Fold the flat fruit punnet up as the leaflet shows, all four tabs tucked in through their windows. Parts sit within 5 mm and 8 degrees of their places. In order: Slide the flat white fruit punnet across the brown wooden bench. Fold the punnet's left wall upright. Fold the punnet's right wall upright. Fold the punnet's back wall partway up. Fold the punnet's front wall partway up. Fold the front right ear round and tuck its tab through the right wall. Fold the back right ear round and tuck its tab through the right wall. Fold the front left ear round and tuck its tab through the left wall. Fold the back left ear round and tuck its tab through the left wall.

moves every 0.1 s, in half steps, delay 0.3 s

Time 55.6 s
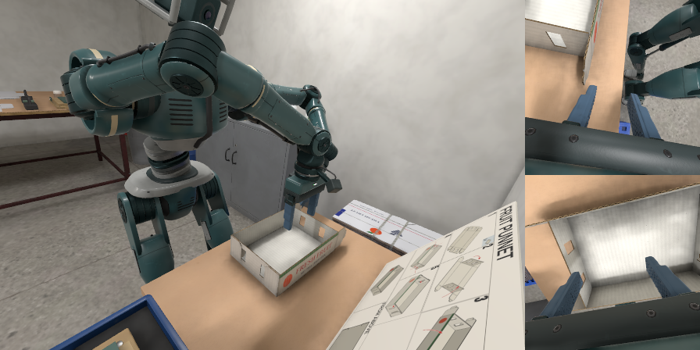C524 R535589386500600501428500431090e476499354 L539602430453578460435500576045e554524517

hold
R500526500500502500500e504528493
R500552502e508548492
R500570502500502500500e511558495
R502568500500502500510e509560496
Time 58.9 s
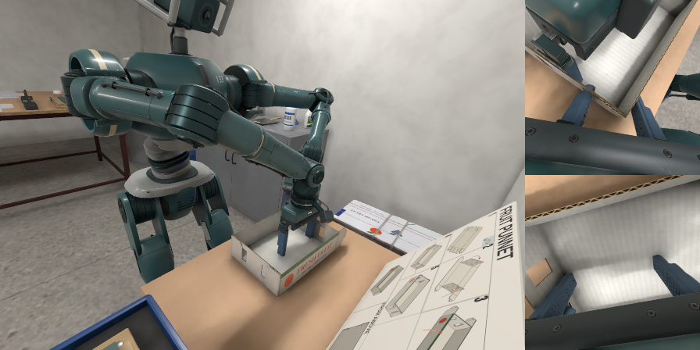C524 R535609386501600500427500431110e478519351 L536603405474580446410500543052e564524500

L511504504498536500500
L509504502498524500500
hold
hold
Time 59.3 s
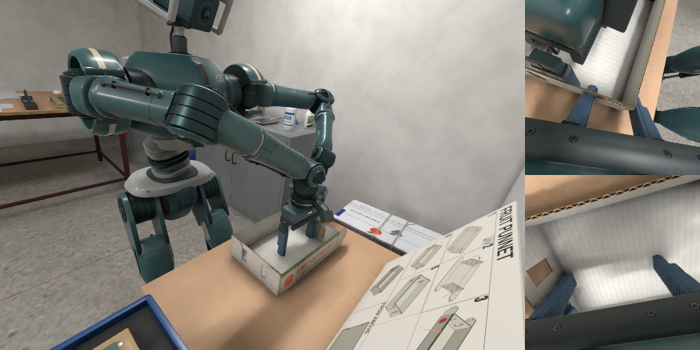C524 R535609386501600500427500431110e479519352 L537603406461579453423500564045e564525499

hold
L504502501500508500490
L505502503500514500490
L505502503500512502490
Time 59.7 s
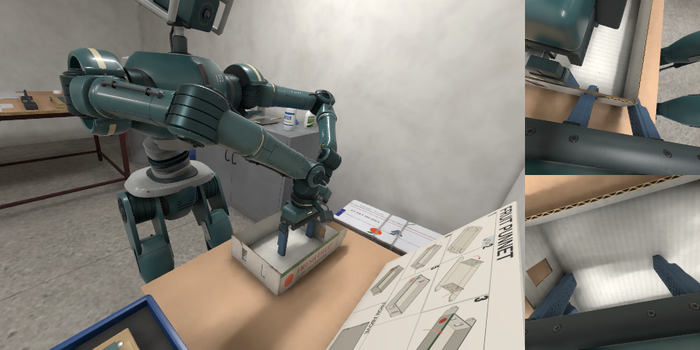C524 R536609386501600500427500432110e479519352 L537603407456579457430500571044e564526498

L502502501500508502490
L502502501500508502490
L502502501500508502490
hold
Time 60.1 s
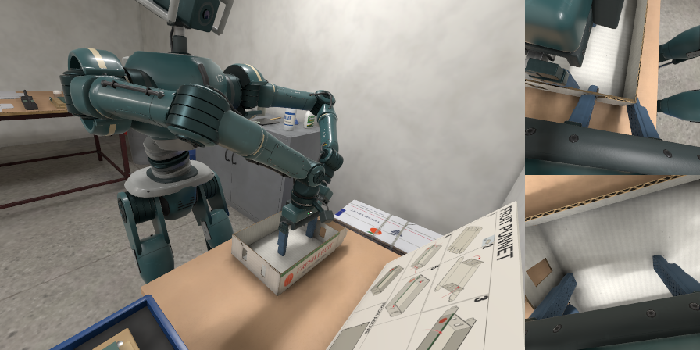C524 R536609387501600500427500432110e479519352 L538603407455579459433501574042e565526497

hold
hold
L502502500500506500510
L502502500500506500505
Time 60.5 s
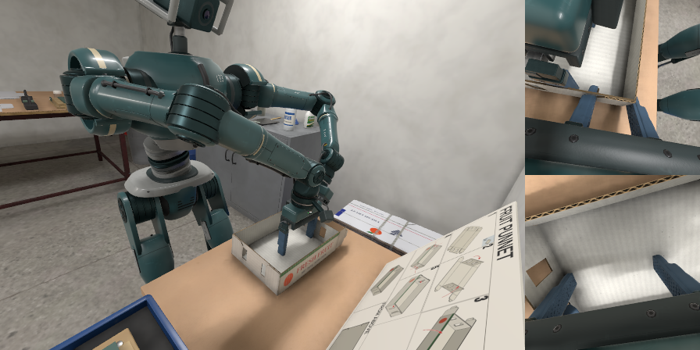C524 R536609387501600500426500432110e479519352 L538603407454579459434500575041e565526497

hold
hold
L508500498
L514496505500500502500
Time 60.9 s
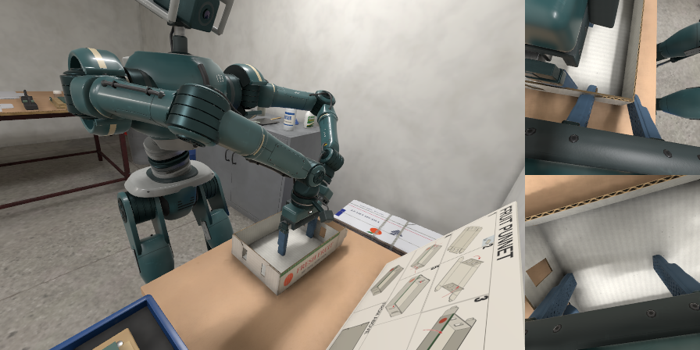C524 R536609387501600500426500432110e479519352 L537603408454579460435501576045e565526497

L525490517500496500500
L540486531500492500500
L544478529500492500500
L544464512
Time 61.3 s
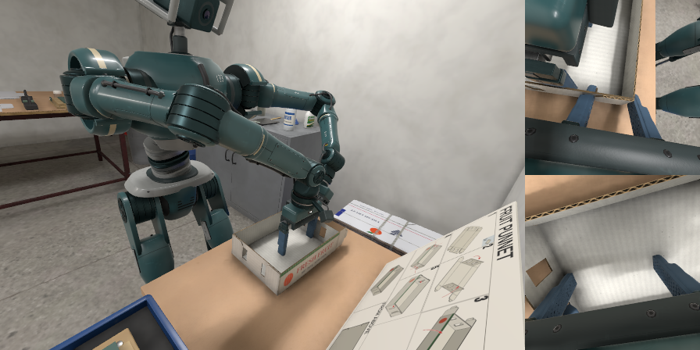C524 R536609387501600500426500432110e479519352 L539602408453578460435500576046e564526499

L549452488
R499528504 L561446471502498500500
R500528502 L570452457
R502528501 L574460447500498500500e522486445
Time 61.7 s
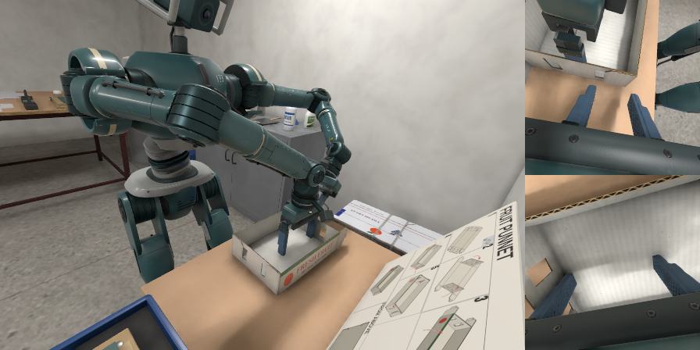C524 R536609387501600500426500432110e479519352 L547595413455579458432501573046e562524504

R504528499 L576474441500498500500e522490435
L579486436e521496425
R505528497 L576502432500498502500e516506422
R507528494 L574516433500496500500e514512414
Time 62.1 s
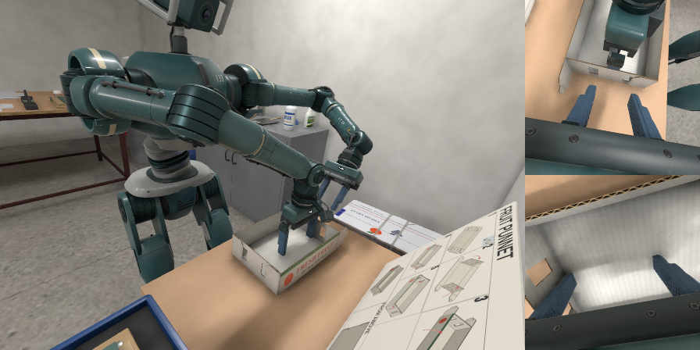C524 R536609387501600500426500432110e479519352 L561585404456579457431501572046e566521494

L568538439
R507528494 L555564448
L539580464500498500500
L521582483500496500500
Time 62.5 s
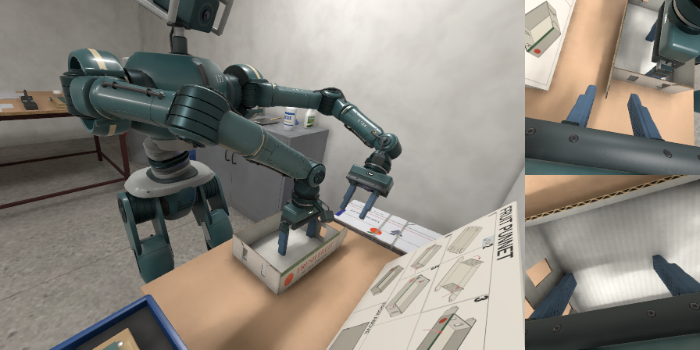C524 R536609387500600500426500432110e479519352 L574585392456579457430500572046e568523481

L500562490500502500504
L476532485500512500500
L461506483500524500508
L453496495500532500500
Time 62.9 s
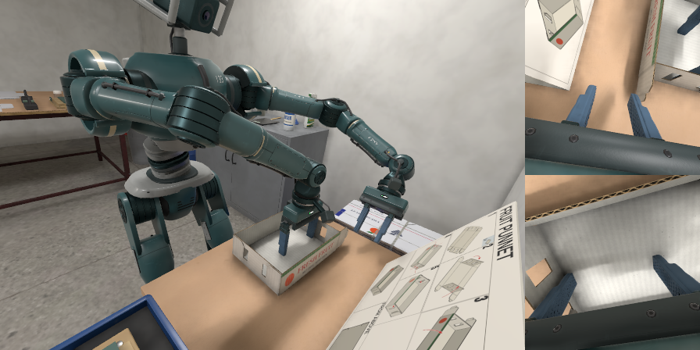C524 R536609387500600500427500432110e479520352 L582600384456578456429500571046e568532467

L454494505500536500500
L452496505502536500500
L454502507502536500493
L461510516500538502500e496496484
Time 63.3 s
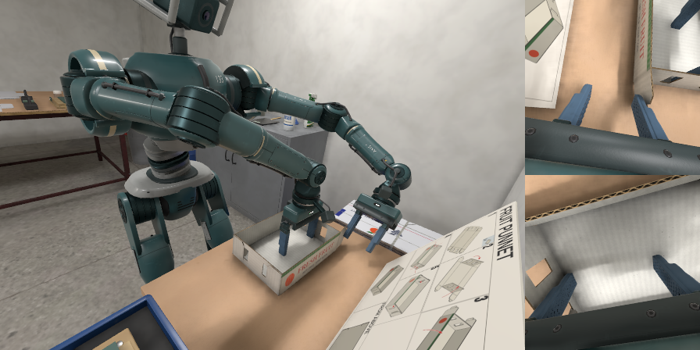C524 R536609387500600500427500432110e479520352 L573601383449579465443500582057e568532463

L466516522500530502500
L472516521
L482514519
L494510510500500502500
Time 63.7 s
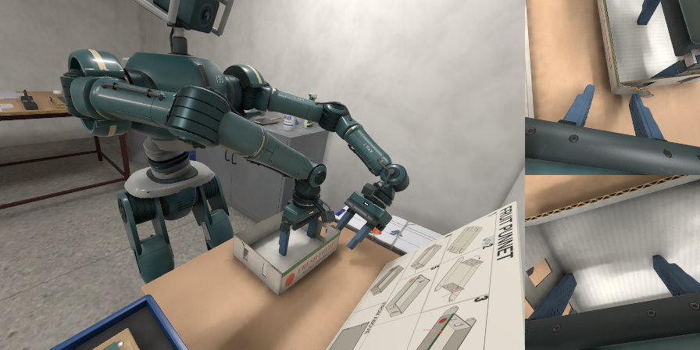C524 R536609387500600500427500432110e479520352 L564601385442579479467500594050e567532461

hold
hold
L489508496
L480508486
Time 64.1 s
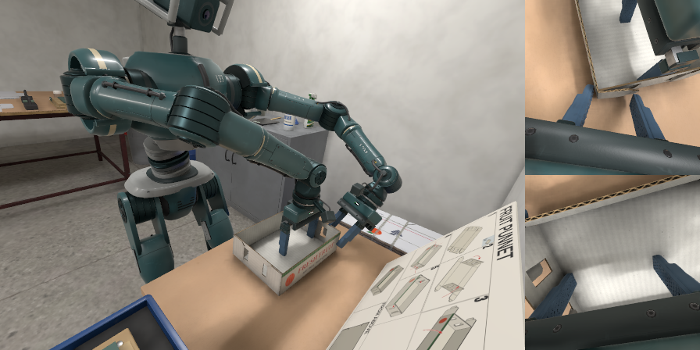C524 R536609387500600500427500432110e479520352 L561602387442579480469501595052e568532463

L473508480502502501500
L470506478
L471506480
L470504478499500506500
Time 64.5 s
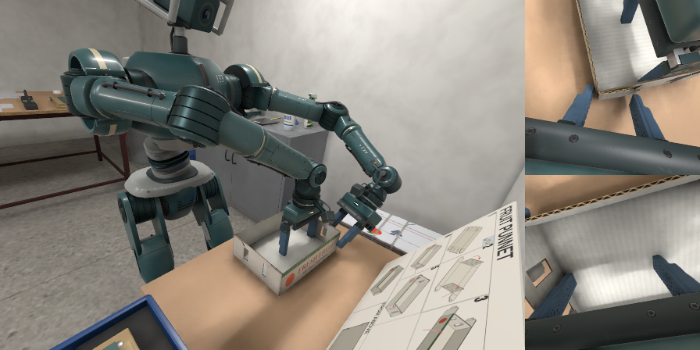C524 R536609387500600500427500432110e479520352 L560602386442579480468501595051e567532462

L475504483499488506500
L483502490498472507490
L489502496497462505500
L499502504499458504500
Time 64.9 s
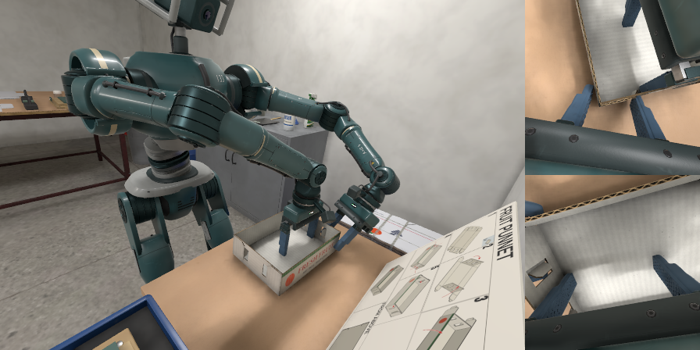C524 R536609387500600500427500432110e479519352 L558603385443580480468500595053e567532462

L501504506499460506500
L503504505499466506500
L501504504501478506500
L500504500
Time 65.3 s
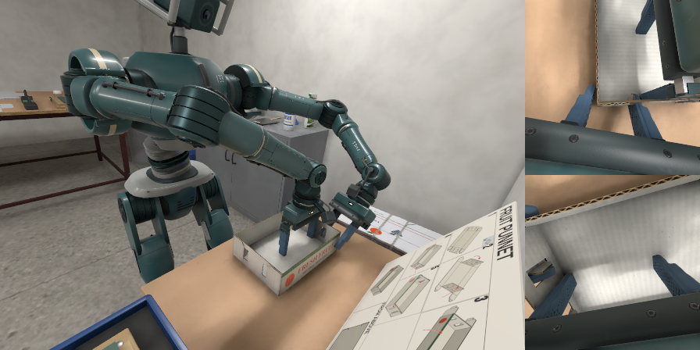C524 R536609387500600500427500432109e479520352 L558602385449580467448502585047e568531470

hold
hold
L502502500500492502490e501494504
L504500499500486502490e501486512
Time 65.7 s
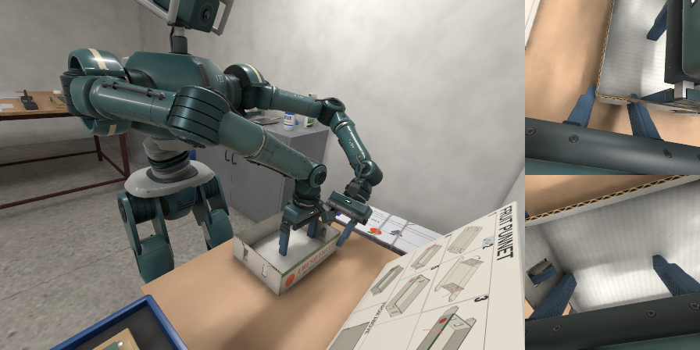C524 R536609387500600500427500432109e479520352 L558602386454579459435501576044e568530475

L504500499500486502490
L502502500500490502490
L502502500499492502490
L502502500499492502490
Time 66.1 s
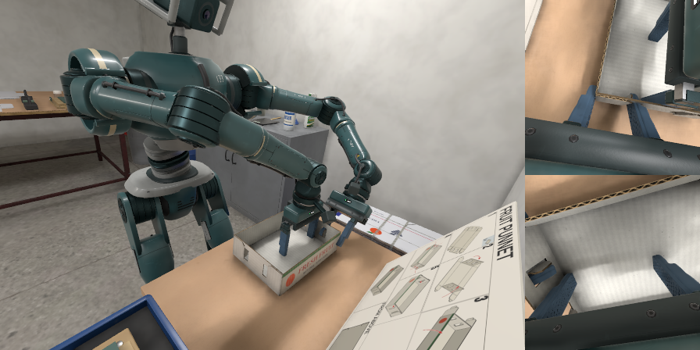C524 R537609387500600500427500431109e479520352 L559602386456579458431500573042e568528475

hold
hold
hold
L500502500498494500510
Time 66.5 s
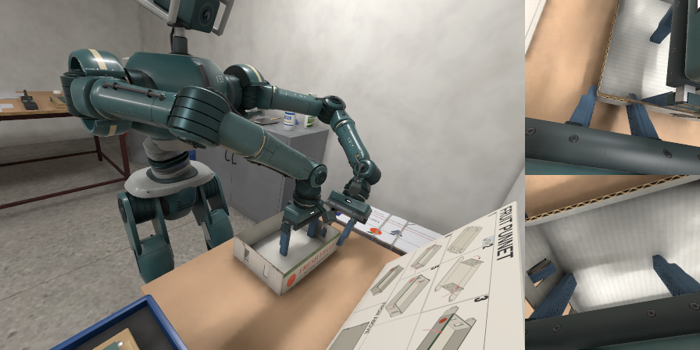C524 R537609387500600500427500431109e479520352 L559602386456579457430500572041e568528476

L500502500498494500505
L498502500500496502500
L506500501500498502500
L515496505
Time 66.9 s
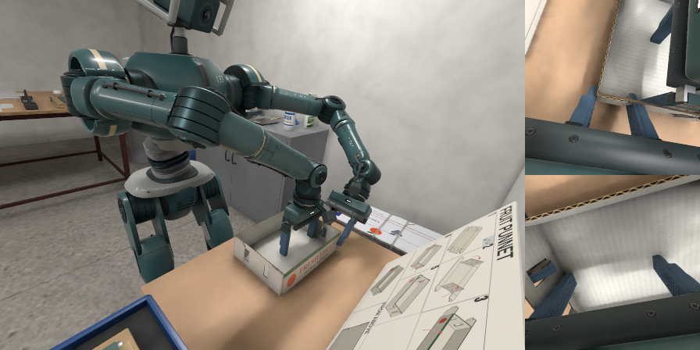C524 R537609387500600500428500431109e479520352 L559602386457579456429501571050e568528477

L529490520500502500500
R501526496500502500491 L540488531500506500500
R502514500 L541484535
R502494501 L535476533500502502524
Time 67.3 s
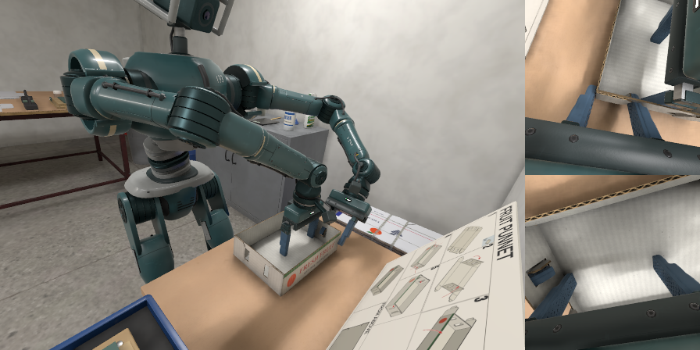C524 R537609387500600500428500431109e479520352 L560602386457579456429500570046e568528477

R500468502 L528462532
R498440500 L526450539
R490416494 L519444545
R481406490 L515444544
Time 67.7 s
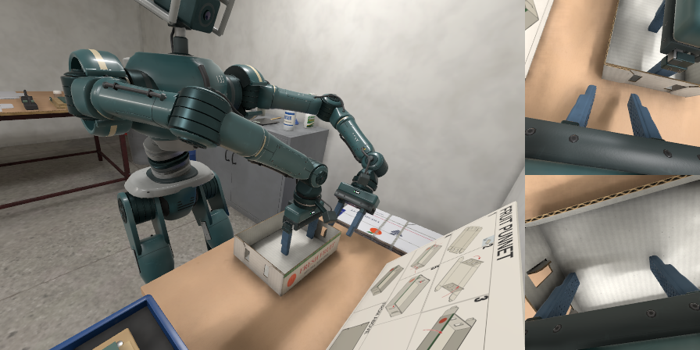C524 R537608387500600500427500431100e479518352 L568597394455579457431500572055e568526484

R471406480 L510444543
R459410475 L508442543
R447420467 L504442544
R437430460 L502440543
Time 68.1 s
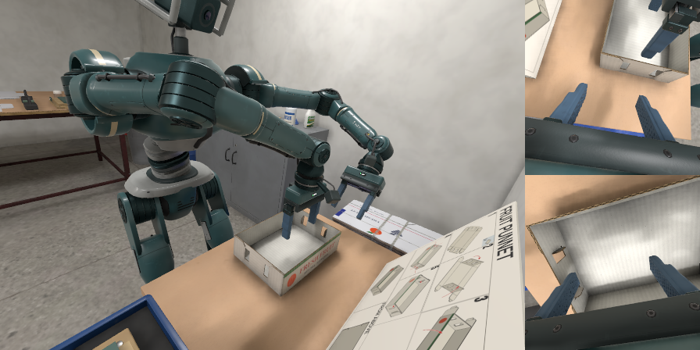C524 R534591385500600500427500432100e474506346 L572585403455579457431500572070e566522494

R429442453 L499446537
R422452451 L497456532
R418466448 L499474521
R415474446e411474453 L500488508
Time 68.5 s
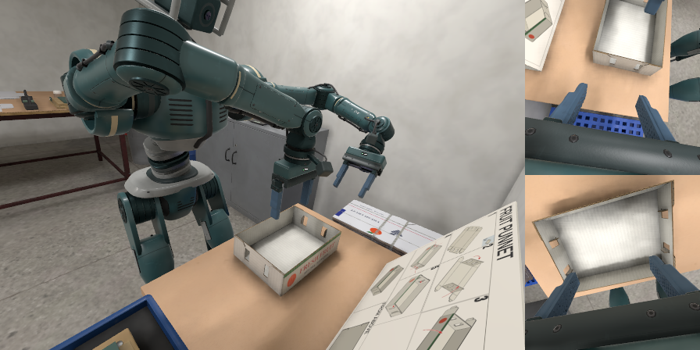C524 R525576379500600500427500432100e465497339 L573574411456579457431500572070e563520501

R414482442e407480456 Le500492498
R414488442e404488459
R420494447500498500500 L500502500
R432498457
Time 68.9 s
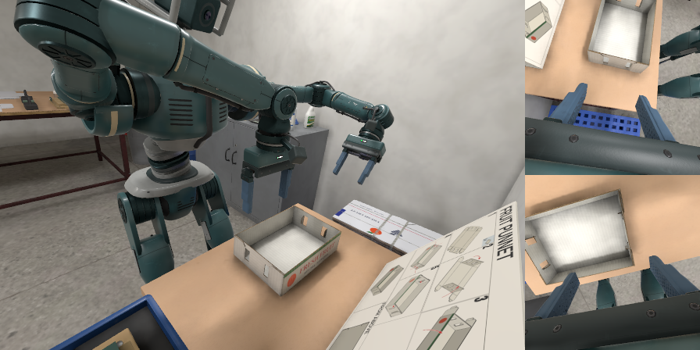C524 R508567368500600500427501432100e447490329 L572568416456579457431500572070e561519505

R459500473
R483502490
R498502499
hold
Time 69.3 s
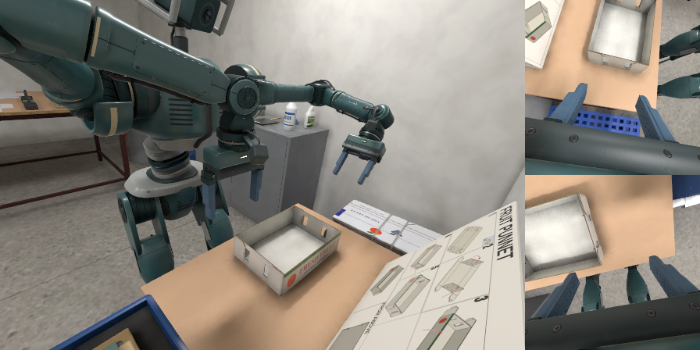C524 R491565357501600501427501431100e426489321 L572568416455579457431500572070e561518505

hold
hold
hold
hold
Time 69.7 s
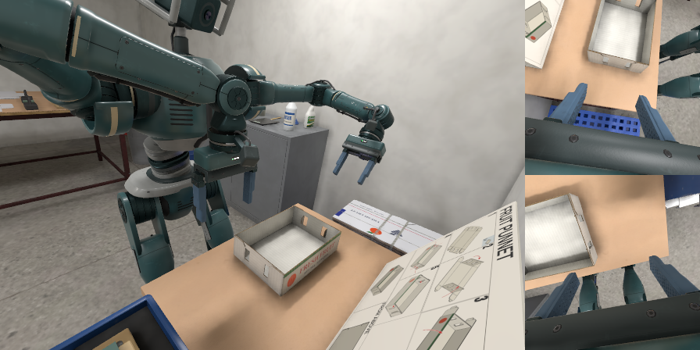C524 R490566356501600500427501431100e426489321 L572568416455579457431500572070e561518505

hold
hold
hold
hold
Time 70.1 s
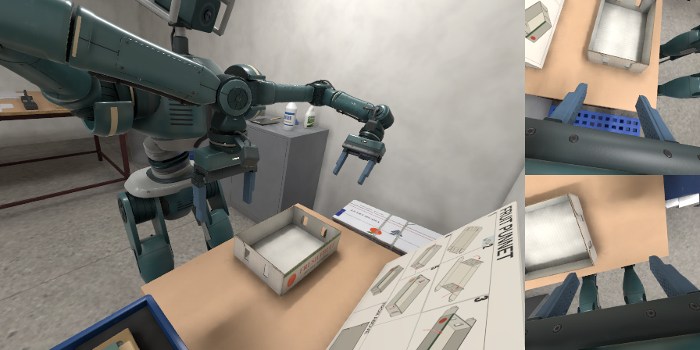C524 R490566356500600500427501431100e426489321 L572568416455579457431500572070e561518505

hold
hold
hold
hold
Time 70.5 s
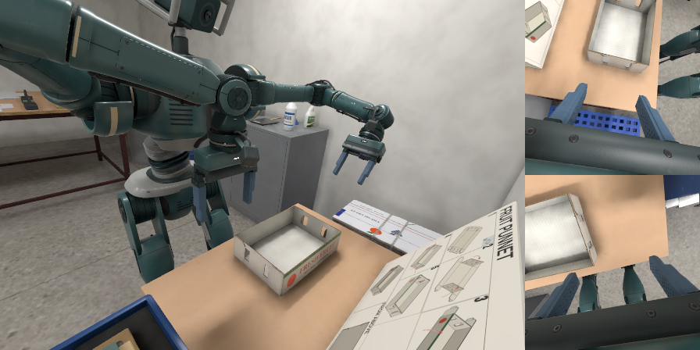C524 R490566356500600500427501431100e426489321 L572568416455579457431500572070e561518505

done
